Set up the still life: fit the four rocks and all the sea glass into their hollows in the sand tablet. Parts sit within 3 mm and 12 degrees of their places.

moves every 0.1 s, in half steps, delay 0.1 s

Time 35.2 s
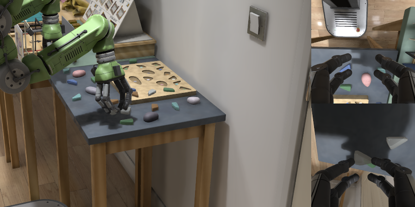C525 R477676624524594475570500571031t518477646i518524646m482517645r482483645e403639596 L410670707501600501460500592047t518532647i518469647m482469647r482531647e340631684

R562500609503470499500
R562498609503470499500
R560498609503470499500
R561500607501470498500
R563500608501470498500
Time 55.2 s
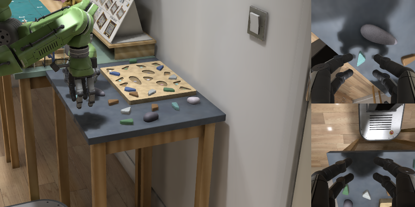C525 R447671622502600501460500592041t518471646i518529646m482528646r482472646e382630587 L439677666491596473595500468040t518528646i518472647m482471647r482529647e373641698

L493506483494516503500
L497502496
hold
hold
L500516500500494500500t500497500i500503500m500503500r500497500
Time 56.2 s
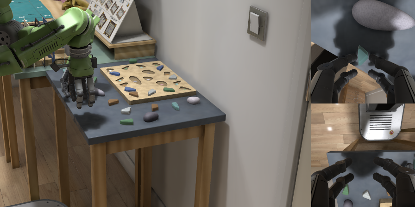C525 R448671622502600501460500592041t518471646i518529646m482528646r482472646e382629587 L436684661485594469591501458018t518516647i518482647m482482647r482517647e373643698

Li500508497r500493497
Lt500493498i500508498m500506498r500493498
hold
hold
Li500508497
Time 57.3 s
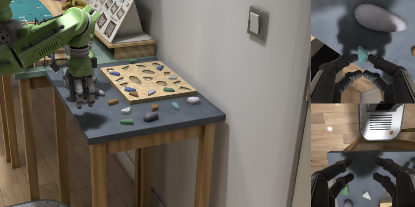C525 R447671622502600501460500592041t518471646i518529646m482528646r482472646e382629587 L440678662490594467596500472016t518516646i518483646m482492644r482507644e374641697

L578478527500424500500
L587488532500416500500
L591496534503414499500
L592498535503412499500
L591500537501412498500
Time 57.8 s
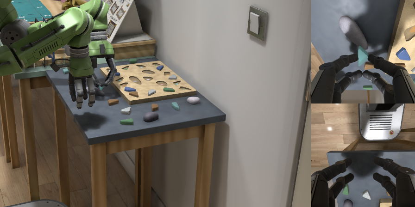C525 R448671622502600501460500592041t518471646i518529646m482528646r482472646e382629587 L462675670513594469592501540016t518516646i518483646m482492644r482507644e381642696

L589500538501412498500
L588498539501412498500
L588498539501414498500
L586500538501414498500
L583500539503412499500
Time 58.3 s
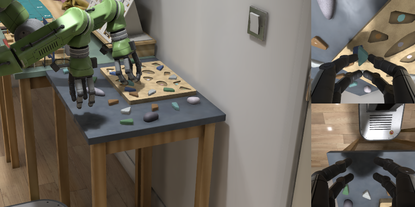C525 R448671622502600501460500592041t518471646i518529646m482528646r482472646e382629586 L487675681531594488533501595016t518516646i518483646m482492644r482507644e393641695

L582498541503412499500
L582498541501412498500
L582500538501412498500e586472486
L580500537503414499500e595462487
L575500537503414499500e600448487
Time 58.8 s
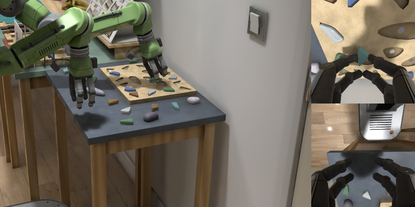C525 R448671622502600501460500592041t518471646i518529646m482528646r482472646e382630586 L510676693529594516452500588016t518516646i518483646m482492644r482507644e415634692

L568502534501418498500e598438490
Re500498500 L559506529501426498500e592438492
L542504520501446498500
L523502512501468498500
L508500506501484498500
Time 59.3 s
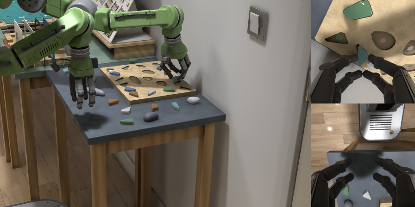C525 R448671622502600501460500592041t518471646i518529646m482528646r482472646e382630586 L526677701513594531409500541016t518516646i518483646m482492644r482507644e440619690

hold
hold
hold
L498510499t500496498i500506498
L496520498t500498500i500502500
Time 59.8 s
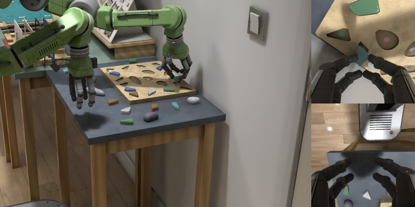C525 R448671622502600501460500592041t518471646i518529646m482528646r482472646e382630586 L527677701513594532407500537016t518516646i518483646m482492644r482507644e442617690

L496516500t500501500i500499500m500499500r500501500
L497506501500500500500t500501500i500499500m500498500r500502500
Lt500502500i500498500m500497500r500503500
L497502501t500503500i500497500m500497500r500503500
L497496501t500507500i500493500m500492501r500508501
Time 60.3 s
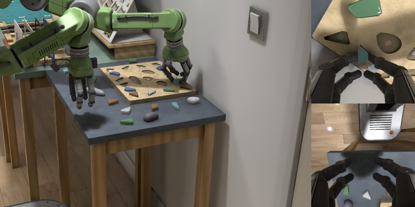C525 R448671622502600501460500592041t518471646i518529646m482528646r482472646e382630586 L527680701513594532407500537019t518517646i518482646m482490644r482510644e442617690

L494488499t500514500i500486500m500485502r500516502
L488482485496504503500i500487500m500484502r500517502
L478480464491508504500t500506500i500494500
L464482436486514506500t500501500m500493501r500507501
L451488413480520508500
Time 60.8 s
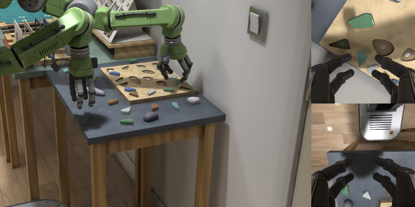C525 R448671622502600501460500592041t518471646i518529646m482528646r482472646e382630586 L523677695511596527409500541046t518531646i518469646m482473646r482527646e440618689

L446492404478522511500
L447494400479522514500
L447496400479522514500
L447496400478522516500
L447496400480522517500
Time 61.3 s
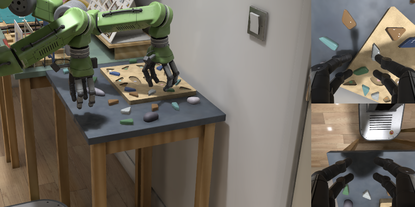C525 R448671622502600501460500592041t518471646i518529646m482528646r482472646e382630587 L509675668505600506419500559045t518530646i518469646m482470647r482529647e432620684

L447494400480522517500
L445494399480522517500
L447496398481522519500
L447498398483522520500
L448502401484522518500
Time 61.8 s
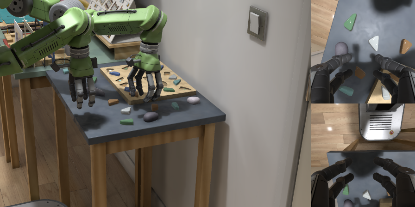C525 R448671622502600501460500592041t518471646i518529646m482528646r482472646e382630587 L494674640488599490433500575045t518530646i518469646m482470647r482529647e430617676

L454512408484522518500
L460520420486520518500
L471520444489514512500
L481516467494508508500
L490508485
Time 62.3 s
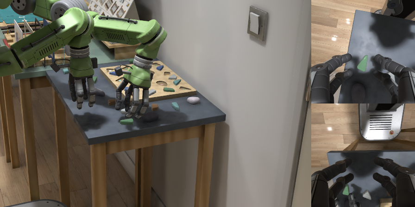C525 R448671622502600501460500592041t518471646i518529646m482528646r482472646e382630586 L483678619472594483447500585045t518530646i518469646m482470647r482529647e433613667

hold
hold
hold
hold
hold
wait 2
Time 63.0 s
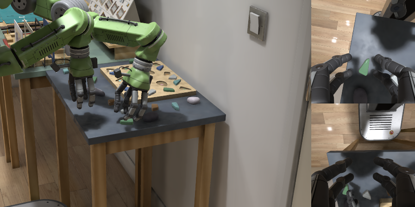C525 R448671622502600501460500592041t518471646i518529646m482528646r482472646e382630586 L483679618471594482448500585045t518530646i518469646m482470647r482529647e434612666

L496514503498498499500t500495500i500505500m500506500r500495500
L496528503498494499500t500489500i500511500m500511500r500489500
L498524504t500488500i500512500m500512500r500488500
L499512502t500489500i500512500m500511500r500489500
Lt500497499i500504499m500505499r500496499
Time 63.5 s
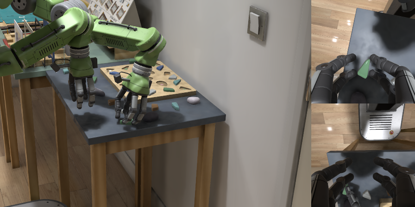C525 R448671622502600501460500592041t518471646i518529646m482528646r482472646e382630586 L483684618471594481445500584023t518519647i518480646m482481647r482519647e433615667

Lt500496498i500506497m500508497r500492497
Li500505498
Lm500508497
Li500502500
hold
hold
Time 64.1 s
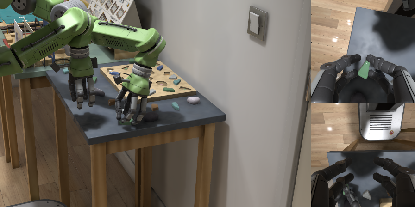C525 R448671622502600501460500592041t518471646i518529646m482528646r482472646e382630586 L483684618471594481445500584010t518514645i518488644m482483646r482518646e433615667

hold
L497490501
L497480505500502500500
L497470523500512500500
L493464548500526500500
L488468579500542500500
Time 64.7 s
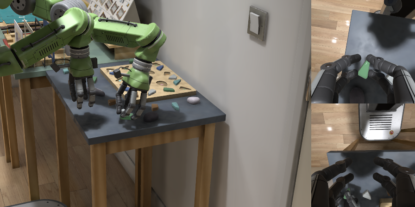C525 R448671622502600501460500592041t518471646i518529646m482528646r482472646e382630586 L482679622470594483451500587009t518514645i518488644m482483646r482518646e433614668

L486476608500556500500
Re500498500 L485488623502564501500e484512539
L484496629502566501500e481506540
L486500630502566501500
L487500629502566501500
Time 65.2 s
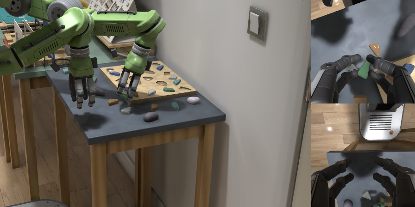C525 R448671622502600501460500592041t518471646i518529646m482528646r482472646e382629586 L479675653467594500503501600009t518514645i518488644m482483646r482518646e428615678

L485502628502566501500
L487500629502566501500
L487500629502566501500
L488500627502564501500
L489500628503566499500
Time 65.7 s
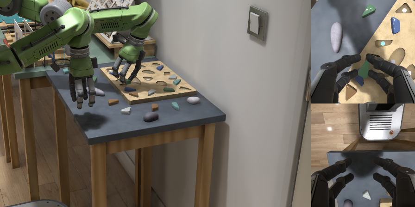C525 R448671622502600501460500592041t518471646i518529646m482528646r482472646e381629586 L477675688473594519561501580009t518514645i518488644m482483646r482518646e419621688

L490502626503566499500
L490502626504566500500
L491502624503564499500
L491504615503560499500
L493508600503556499500
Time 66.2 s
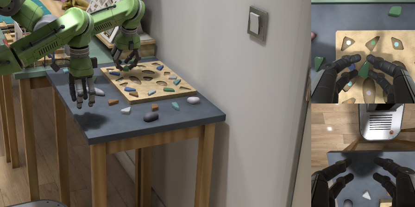C525 R448671622502600501460500592041t518471646i518529646m482528646r482472646e381629586 L475676722490595531595500531009t518514645i518488644m482483646r482518646e409637698

L495506570502542501500
L496506543503526499500
L497508519503512499500
L497510505
L500506500
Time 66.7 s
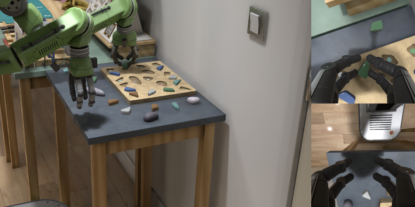C525 R448671623502600501460500592041t518471646i518529646m482528646r482472646e381629586 L475678736498594534600500504009t518514645i518488644m482483646r482518646e404645701

hold
Le488470498
hold
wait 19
L498506499500502500500t500501500i500499500m500506498r500494498
L498510499500504500500t500506501i500493501m500500499r500500499
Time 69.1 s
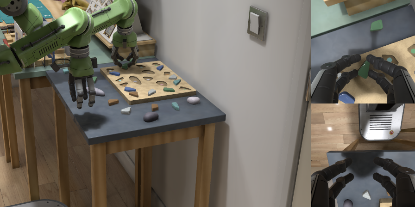C525 R448671622502600501460500592041t518471646i518529646m482528646r482472646e381629586 L475679736498594534600500504009t518514645i518488644m482483646r482518646e404645701

L498506499t500511502i500487502m500493500r500507500
Lt500512502i500486502m500490501r500510501
L498496499m500490501r500510501
L495488497498500499500m500491501r500509501
L485482485489498499500m500496500r500504500
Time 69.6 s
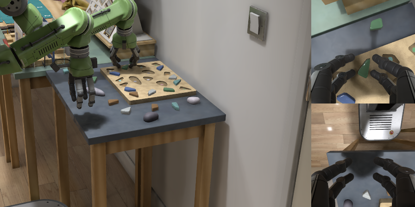C525 R448671622502600501460500592041t518471646i518529646m482528646r482472646e381629586 L475680735499594534600500503036t518526647i518474646m482475647r482526647e404645701

L473478470479496500500m500499500r500500499
L454482449467492498500m500501500r500498500
L439486432454490496500
L428492422450488496500
L426496421448488495500m500501500
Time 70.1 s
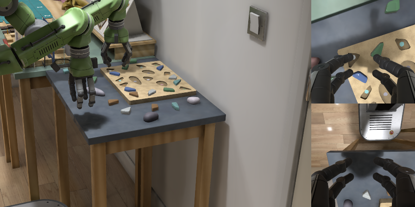C525 R448671622502600501460500592041t518471646i518529646m482528646r482472646e382629586 L466675724500599510600499508039t518527647i518473647m482471647r482528646e396642701

L433508426451488495500
L443518436455490495500
L459520454466494496500
L475518471479496498500
L487510486
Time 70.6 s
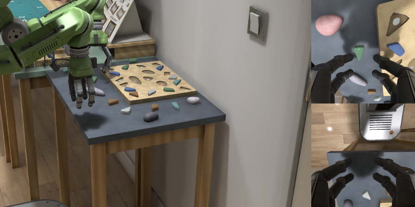C525 R447671622502600501460500592041t518471646i518529646m482528646r482472646e382629586 L449678705506595471599499517039t518527647i518473647m482472647r482527647e378640697

L496504495
hold
hold
L500514500t500497500i500503500m500503500r500497500
L500528500t500491500i500508500m500509500r500492500e496506498
L500526500t500487500i500512500m500512500r500488500e496502498
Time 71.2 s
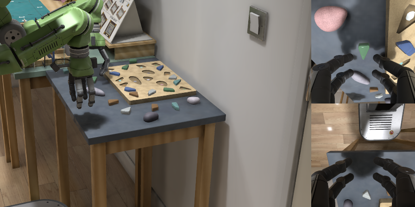C525 R448671622502600501460500592041t518471646i518529646m482528646r482472646e381629586 L448680703506594467598500518038t518527647i518473647m482473647r482527647e376641696

L500514500t500488500i500512500m500512500r500488500
L500506500500498500500t500494500i500505500m500506500r500495500
Lt500499500i500500499m500505500r500495500
Lt500496498i500506498m500504498r500496498
Lt500493497i500510497m500507497r500492497
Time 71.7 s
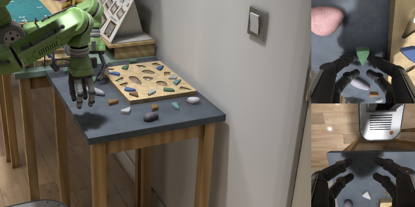C525 R448671622502600501460500592041t518471646i518529646m482528646r482472646e381629586 L448684703506594467598500519016t518514647i518483647m482486647r482515647e375642696

Li500510497r500494497
Li500510497
Lm500502499
L500498500t500493498
L500490500
L504482497
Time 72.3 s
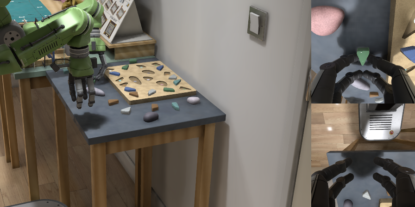C525 R448671622502600501460500592041t518471646i518529646m482528646r482472646e381629586 L448684703506594467598500519014t518514647i518484647m482493644r482507644e375642696

L518472487498492499500
L539466473500482500500
L572468457500472500500
L599476446500464500500
L612486446500460500500
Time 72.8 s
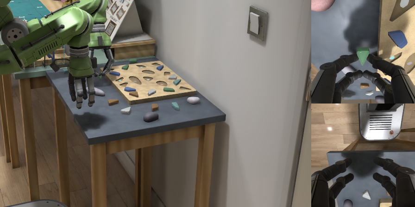C525 R447671622502600501460500592041t518471646i518529646m482528646r482472646e381629586 L457677698510594468595500531014t518513647i518484647m482493644r482507644e380640697

L619494450498458499500
L622498458499456497500
L622498465501456498500
L624498475499458497500
L625498482499458497500
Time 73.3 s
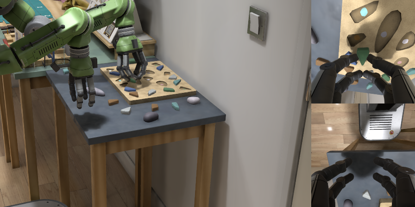C525 R448671622502600500460500592041t518471646i518529646m482528646r482472646e382629586 L490675685521594474576501565014t518513647i518484647m482493644r482507644e403638698

L626500492501456498500
L625500498502458496500
L617502505502460496500
L604506509501464498500
L574506510500472496500
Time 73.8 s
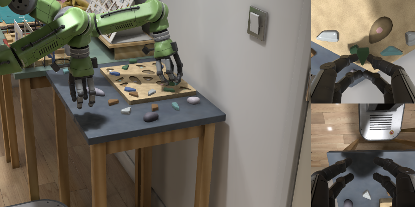C525 R448671622502600500460500592041t518471646i518529646m482528646r482472646e381629586 L524676682529594484546501589014t518513647i518484647m482493644r482507644e430627695

L543502509500482496500
L517502507
hold
L498500504
hold
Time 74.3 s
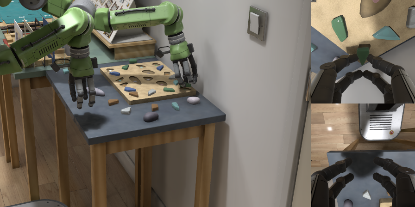C525 R448671622502600501460500592041t518471646i518529646m482528646r482472646e381628586 L536677683532594488533501594014t518513647i518484647m482493644r482507644e439621694

hold
L498504504
L500508504
L498510504
L498508504
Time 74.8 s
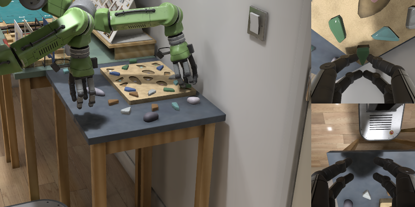C525 R448671622502600501460500592041t518471646i518529646m482528646r482472646e381629586 L536678684532594488533501594014t518513647i518484647m482493644r482507644e439621694

L499506502
L497504501
hold
hold
hold
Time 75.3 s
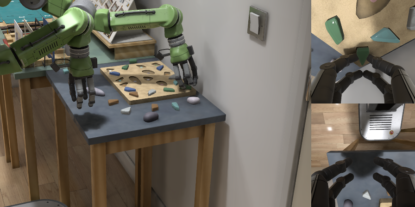C525 R448671622502600501460500592041t518471646i518529646m482528646r482472646e381628586 L536680684533594488533500594013t518513647i518484647m482493644r482507644e439621694

L497502501t500497499i500505499
Lt500501500i500501500m500501500
Li500499500m500499500r500501500
Lt500502500i500498500m500498500r500502500
Lt500502500i500497500m500497500r500503500
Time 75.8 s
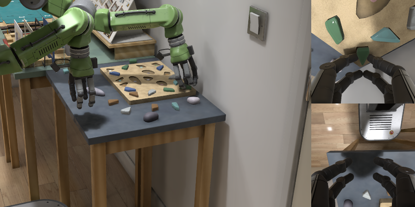C525 R448671622502600501460500592041t518471646i518529646m482528646r482472646e381629586 L537680684532594488533500594015t518514647i518483647m482492644r482508644e439621694

Lt500503500i500497500m500496500r500504500
L497496501t500511500i500490500m500489502r500511502
L495488497500502500500t500518499i500483499m500483502r500517502
L483482484500518500500t500515500i500486500m500483502r500517502
L465482468500536500500t500507500i500494500m500488501
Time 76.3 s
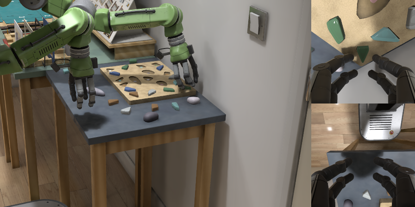C525 R448671622502600501460500592041t518471646i518529646m482528646r482472646e381629586 L536678684532594488535500594042t518529646i518471646m482478646r482522646e439621694

L440488446500560500500t500500501i500500501r500506501
L421492427500580500500t500499500i500502500
L410496417500590500500r500502500
L407500415499594502500m500499500r500501500e473522483
L406500417499594502500
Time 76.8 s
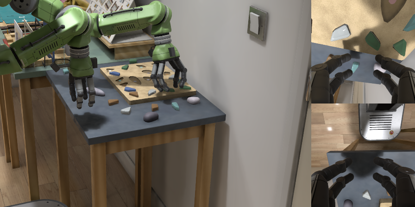C525 R448671622502600501460500592041t518471646i518529646m482528646r482472646e381628586 L517676666518594471586499552047t518531647i518468647m482470646r482531646e430627692

L408500418499592502500
L405500419499592502500
L406502421499592502500
L413506429499588502500
L423510439499578502500
